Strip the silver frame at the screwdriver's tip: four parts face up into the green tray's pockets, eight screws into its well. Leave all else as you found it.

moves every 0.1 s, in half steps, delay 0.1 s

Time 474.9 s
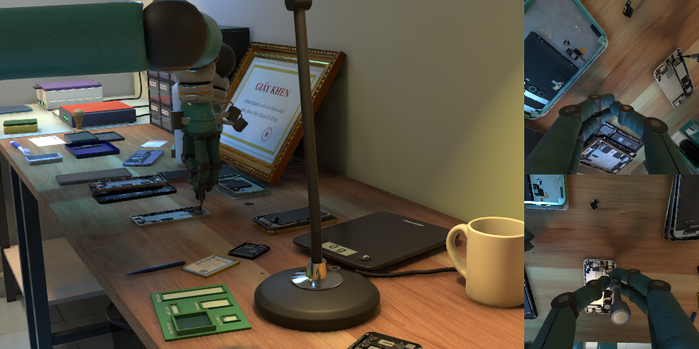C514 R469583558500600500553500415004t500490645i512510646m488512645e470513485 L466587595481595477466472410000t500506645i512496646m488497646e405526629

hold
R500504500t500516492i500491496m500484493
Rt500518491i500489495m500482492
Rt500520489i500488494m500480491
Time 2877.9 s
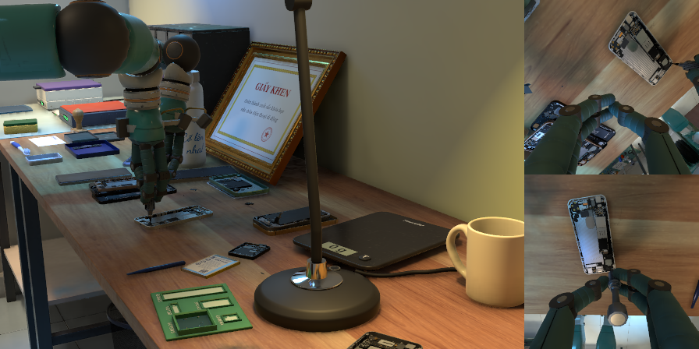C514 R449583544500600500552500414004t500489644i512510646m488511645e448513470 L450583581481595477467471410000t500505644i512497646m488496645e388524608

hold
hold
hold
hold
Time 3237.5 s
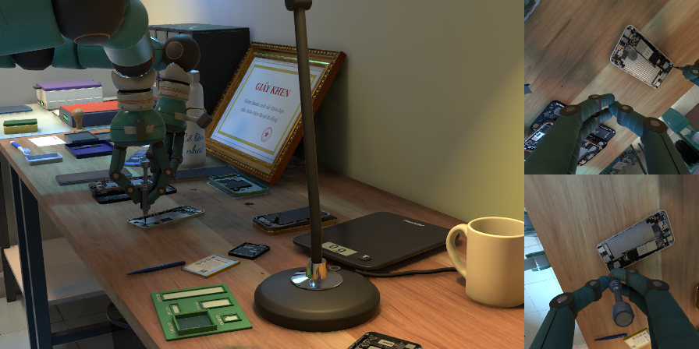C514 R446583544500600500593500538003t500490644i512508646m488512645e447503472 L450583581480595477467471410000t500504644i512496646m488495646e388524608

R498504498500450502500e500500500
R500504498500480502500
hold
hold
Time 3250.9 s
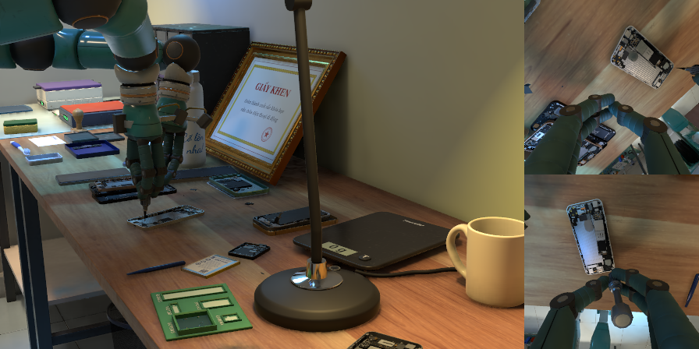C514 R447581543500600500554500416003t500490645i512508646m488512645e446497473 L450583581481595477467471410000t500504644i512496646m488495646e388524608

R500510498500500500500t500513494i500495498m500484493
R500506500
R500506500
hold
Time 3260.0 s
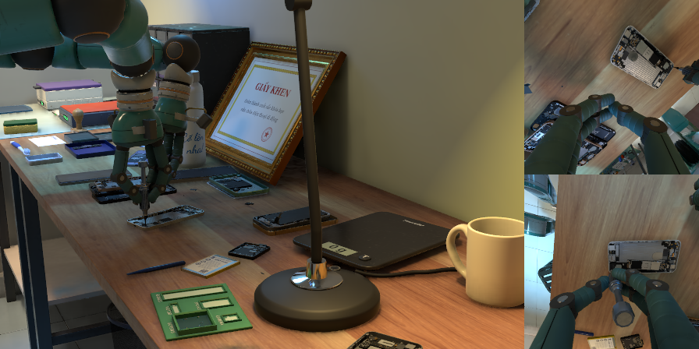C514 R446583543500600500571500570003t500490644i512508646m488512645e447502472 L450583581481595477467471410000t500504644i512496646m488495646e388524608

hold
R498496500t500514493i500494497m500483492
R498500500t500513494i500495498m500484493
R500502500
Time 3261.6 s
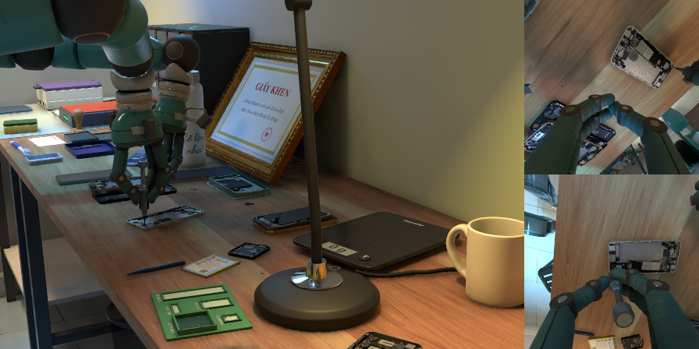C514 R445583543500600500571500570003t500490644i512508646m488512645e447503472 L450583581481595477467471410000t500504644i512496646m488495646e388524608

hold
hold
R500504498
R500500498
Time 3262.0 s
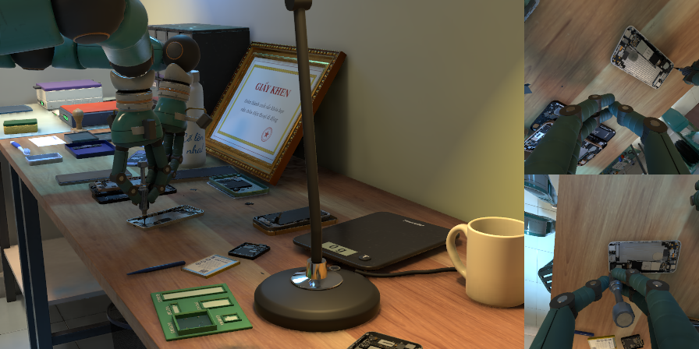C514 R445583543500600500571500570003t500490644i512508646m488512645e447503472 L450583581481595477467471410000t500504644i512496646m488495646e388524608

R500496498
R500496500
Rt500514493i500494497m500483492
Rt500513494i500495498m500484493
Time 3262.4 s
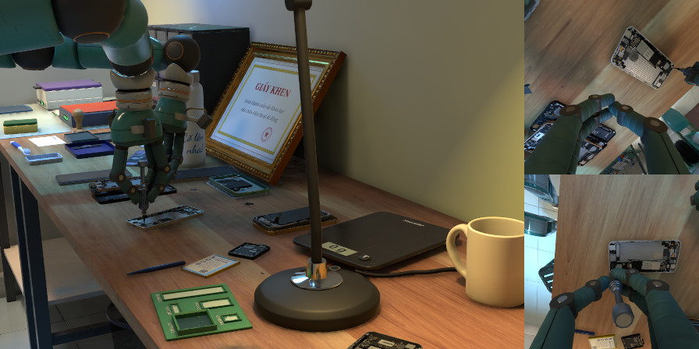C514 R445583543499600500571500570003t500490644i512508646m488512645e447502472 L450583581481595477467471410000t500504644i512496646m488495646e388524608

R500502500
R502504500
R500504500
R500504500e499494506
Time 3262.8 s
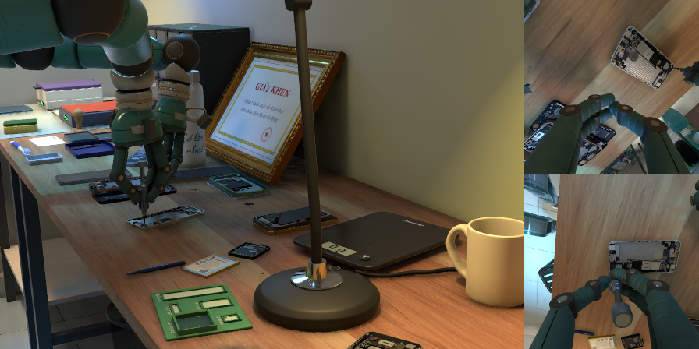C514 R445583543499600500571500570004t500489645i512509646m488512645e447503472 L450583581481595477467471410000t500504644i512496646m488495646e388524608

hold
R500504498t500515493i500494497m500483492
Rt500517492i500492497m500481492
Rt500519490i500490496m500480490
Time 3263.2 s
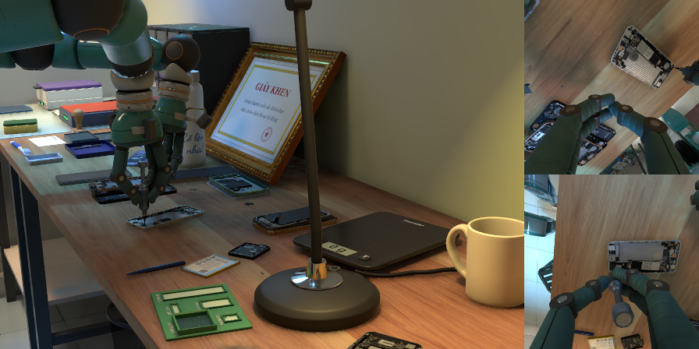C514 R445583543500600500571500570004t500490645i512508646m488512645e447502472 L450583581481595477467471410000t500504644i512496646m488495646e388524608

Rt500520490i500489496m500479490
hold
hold
hold
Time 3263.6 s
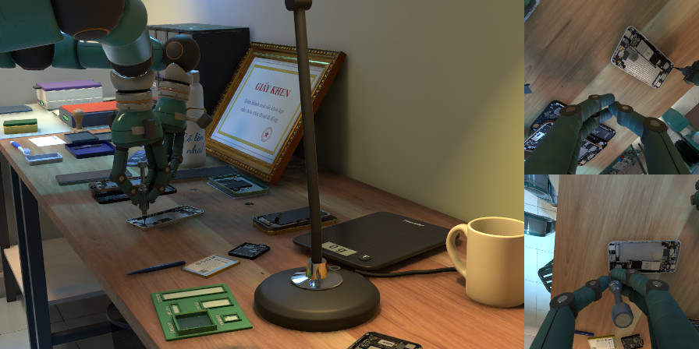C514 R445583543500600500571500570003t500490645i512508646m488512645e447502472 L450583581481595477467471410000t500504644i512496646m488495646e388524608

hold
hold
hold
R500500498
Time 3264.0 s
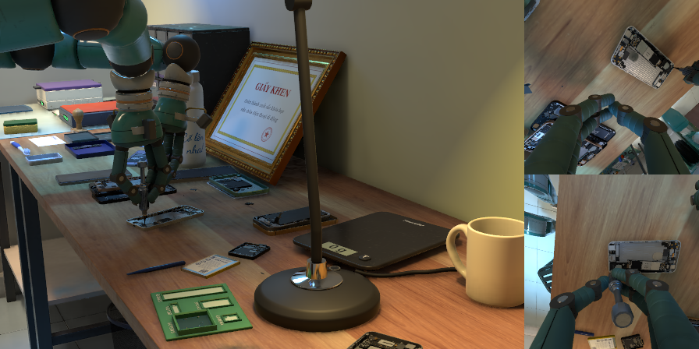C514 R445583543500600500571500570003t500490645i512508646m488512645e447502472 L450583581481595477467471410000t500504644i512496646m488495646e388524608

R500496498
hold
Rt500515493i500494497m500483492
Rt500513494i500495498m500484493
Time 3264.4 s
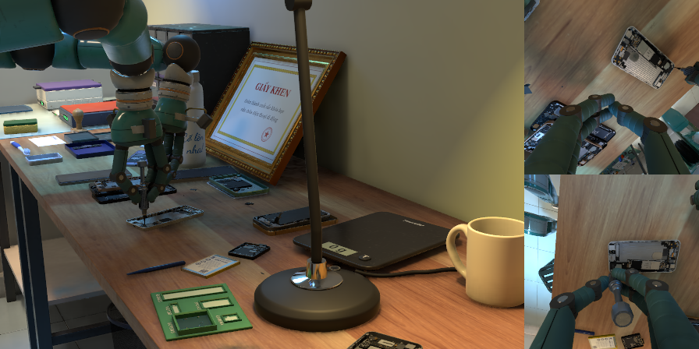C514 R445583543499600500571500570003t500490645i512508646m488512645e446501472 L450583581480595477467471410000t500504644i512496646m488495646e388524608

R500502500
R500504500
R500504500
R500504500
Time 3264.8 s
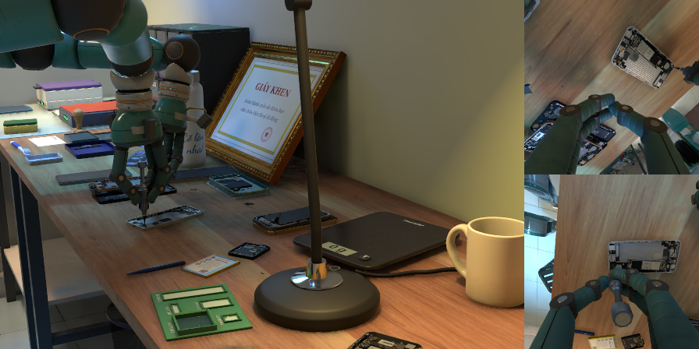C514 R445583543499600500571500570004t500489645i512508646m488512645e447502472 L450583581481595477467471410000t500504644i512496646m488495646e388524608

R500506500
Rt500515493i500494497m500483493
Rt500517491i500492496m500482491
Rt500519490i500490496m500480491
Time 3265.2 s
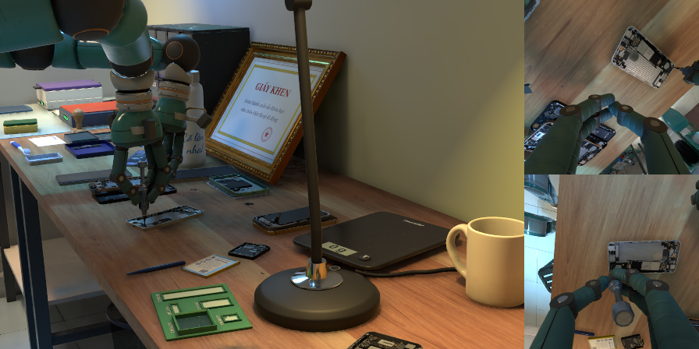C514 R445583543500600500571500570004t500490645i512508646m488512645e447502472 L450583581481595477467471410000t500504644i512496646m488495646e388524608

Rt500520489i500489495m500479490
hold
hold
hold
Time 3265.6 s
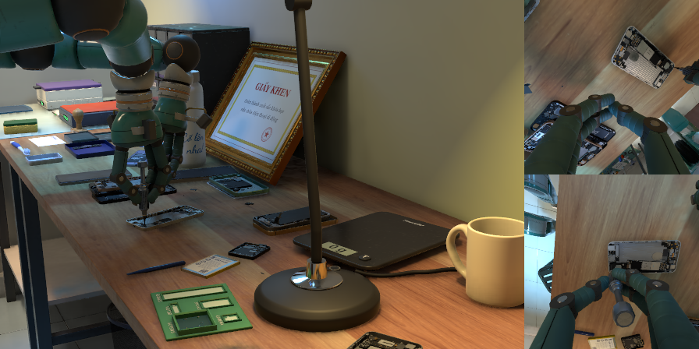C514 R445583543500600500571500570003t500490644i512508646m488512645e447502472 L450583581481595477467471410000t500504644i512496646m488495646e388524608

hold
hold
hold
hold
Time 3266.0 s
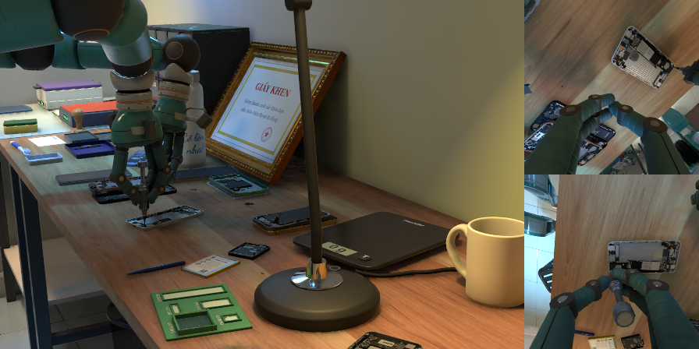C514 R445583543500600500571500570003t500490644i512508646m488512645e447502472 L450583581481595477467471410000t500504644i512496646m488495646e388524608

hold
hold
Li500501500
R500502498
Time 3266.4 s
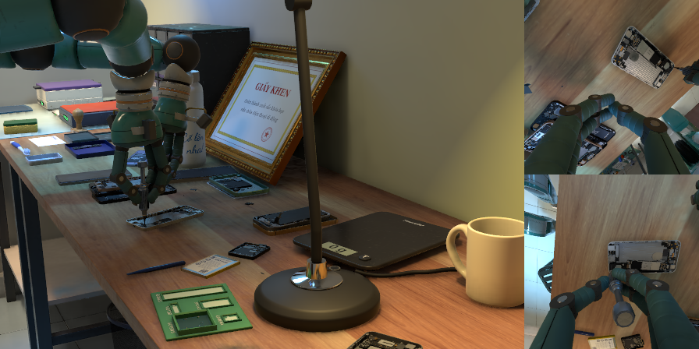C514 R445583543500600500571500570003t500490644i512508646m488512645e447502472 L450583581481595477467471410000t500504644i512496646m488495646e388524608

R500496498
Li500502499
R500496500t500517491i500491496m500481491
Rt500513494i500495498m500484493
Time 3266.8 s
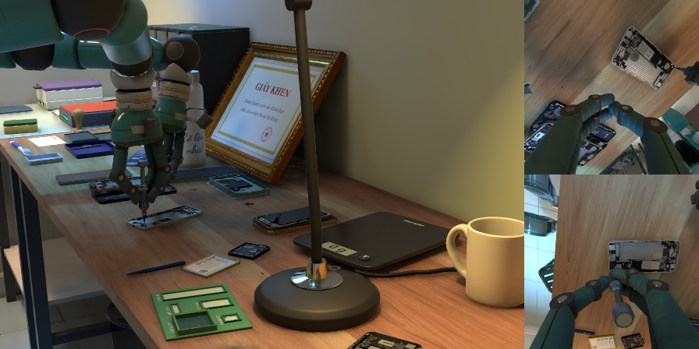C514 R445583543499600500571501570003t500490644i512508646m488512645e447501472 L450583581481595477467471410000t500504644i512496646m488495646e388524608

R500500500
R500504500
R500506500
R500504500
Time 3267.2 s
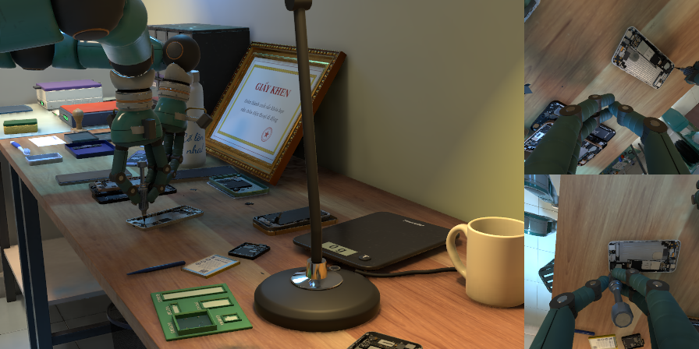C514 R445583543499600500571500570004t500489645i512508646m488512645e447502472 L450583581481595477467471410000t500504644i512496646m488495646e388524608

R500504500
Rt500516492i500493497m500482492
Rt500518491i500491496m500481491
R500504498t500520489i500489495m500479490
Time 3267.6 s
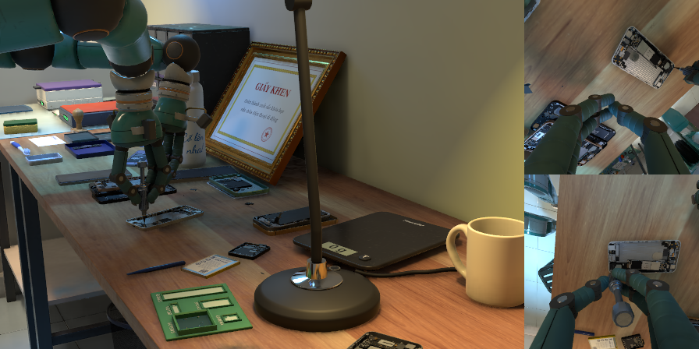C514 R445583543500600500571500570004t500490645i512508646m488512645e447502472 L450583581481595477467471410000t500504644i512496646m488495646e388524608

hold
hold
hold
hold
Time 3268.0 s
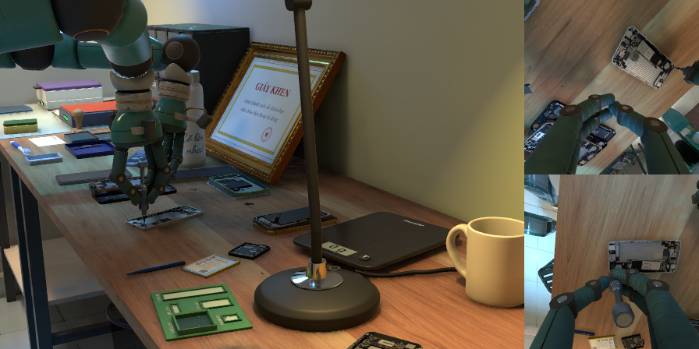C514 R445583543500600500571500570003t500490644i512508646m488512645e447502472 L450583581481595477467471410000t500504644i512496646m488495646e388524608

hold
hold
hold
hold
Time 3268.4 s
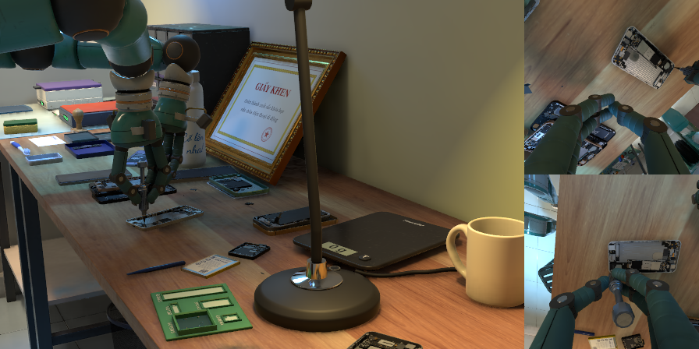C514 R445583543500600500571500570003t500490644i512508646m488512645e447502472 L450583581481595477467471410000t500504644i512496646m488495646e388524608

hold
hold
hold
R500504498500476500500
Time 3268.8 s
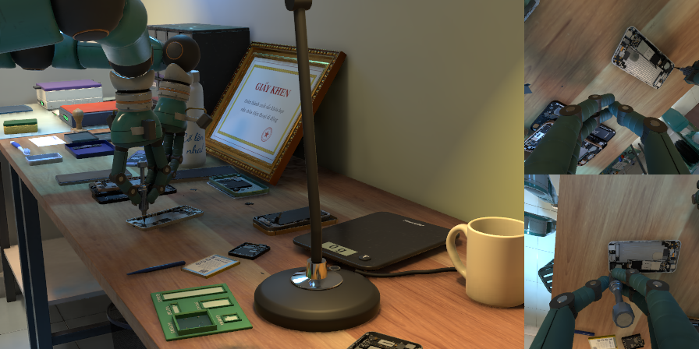C514 R445583543500600500571500570003t500490644i512508646m488512645e447502472 L450583581481595477467471410000t500504644i512496646m488495646e388524608

R498504498500450500500
R498504498498430500500
R497504496498420500500e500502502
R497506496500414500500
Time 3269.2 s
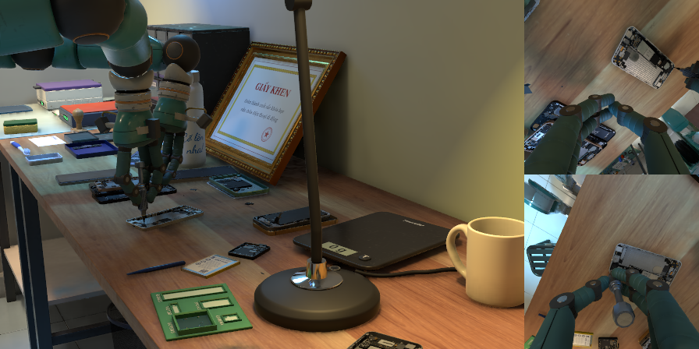C514 R445583543500600500533500595003t500490644i512508646m488512645e447503471 L450583581481595477467471410000t500504644i512496646m488495646e388524608

R499504496500414500500
R499504494500414500500
R499506494498414500500e500500498
R501504494498414500500
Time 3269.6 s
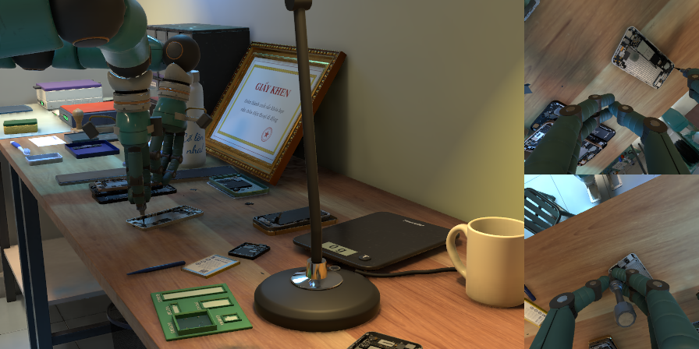C514 R445583542500600500471500596003t500490644i512508646m488512645e447503470 L450583581481595477467471410000t500504644i512496646m488495646e388524608

R501504496500412500500
R501506496500412500500
R503504495498420500500
R504504497498450500500
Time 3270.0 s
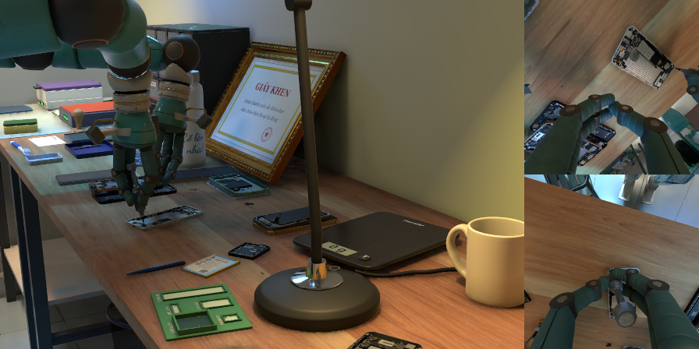C514 R445583541500600500425500566003t500490644i512508646m488512645e447504469 L450583581480595477467471410000t500504644i512496646m488495646e388524608

R502504498500480500500e500496500
hold
hold
hold
